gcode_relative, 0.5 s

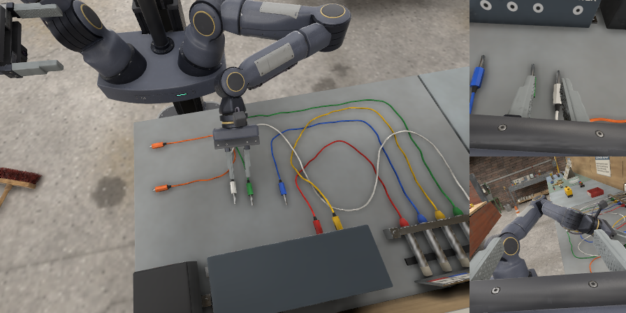R 318 -101 1195, -7 100 -7, 97 5 -22, 110. L 536 230 932, 80 1 -60, 1 -100 0, 30. Camera 737 206 1495, -40 3 -91, 11 99 -2

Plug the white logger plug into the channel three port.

T2 G91 G1 X-13.2 Y-18.0 Z-1.6 A0.2 B-0.2 C-0.3 S30.5
